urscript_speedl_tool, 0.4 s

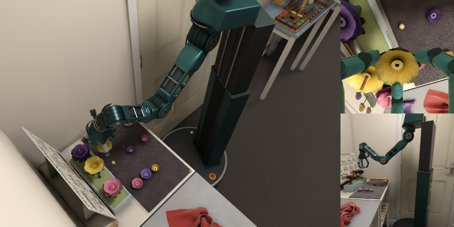R -233 1014 551, 0 100 1, 99 0 -11, 56, tips 0 -36 152, 32 18 152, -32 18 152. Base. Camera 1249, 4 81 58, 100 -5 0

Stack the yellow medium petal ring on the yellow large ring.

speedl(in_tool([-0.158, -0.063, -0.038, 0.01, -0.01, -0.04]), a=5)
rq_move(184)
set_thumb([0.000, 0.000, 0.000])
set_index([0.000, 0.000, 0.000])
set_middle([0.000, 0.000, 0.000])
set_base([0.000, 0.000, 0.000])
